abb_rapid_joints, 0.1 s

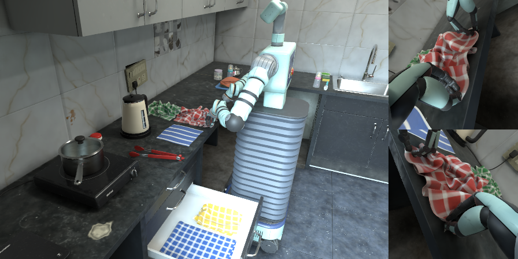R joints 33 36 -73 117 30 -82 86, 332 -46 833, 0 0 -100, 90 44 0, 0, tips 12 35 103, 16 46 105, 4 45 104. L joints 12 47 -51 122 32 -57 43, 322 124 831, 6 -6 -100, -77 64 -8, 3, tips 14 -36 100, 17 -49 103, 3 -54 104. Torso joints 333. Base. Camera -199 1626 1597, 35 -82 -45, -92 -40 2
T_ROB_R: MoveAbsJ [33.3,36.4,-72.8,117.3,29.8,-82.1,86.3], vmax, fine, tool0;
T_ROB_R: g_MoveTo 0.0;
T_ROB_R: Set_thumb [12.4,35.4,103.3];
T_ROB_R: Set_index [16.0,46.5,105.0];
T_ROB_R: Set_middle [4.0,45.3,103.9];
T_ROB_L: MoveAbsJ [11.7,47.4,-51.5,122.0,31.8,-56.8,43.5], vmax, fine, tool0;
T_ROB_L: g_MoveTo 3.0;
T_ROB_L: Set_thumb [13.9,-36.0,100.4];
T_ROB_L: Set_index [17.1,-49.1,102.9];
T_ROB_L: Set_middle [3.3,-54.2,103.9];
Set_torso [333.3];
Set_base [0.0,0.0,0.0];

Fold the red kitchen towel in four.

T_ROB_R: MoveAbsJ [33.3,36.3,-72.9,117.0,29.7,-81.8,86.3], vmax, fine, tool0;
T_ROB_R: Set_thumb [16.6,61.9,88.8];
T_ROB_R: Set_index [16.8,27.3,95.7];
T_ROB_R: Set_middle [4.3,38.3,100.7];
T_ROB_L: MoveAbsJ [11.5,47.1,-51.6,121.6,31.3,-56.3,43.3], vmax, fine, tool0;
T_ROB_L: g_MoveTo 4.3;
T_ROB_L: Set_thumb [13.4,-33.0,102.1];
T_ROB_L: Set_index [17.1,-51.0,104.0];
T_ROB_L: Set_middle [3.3,-53.3,104.3];
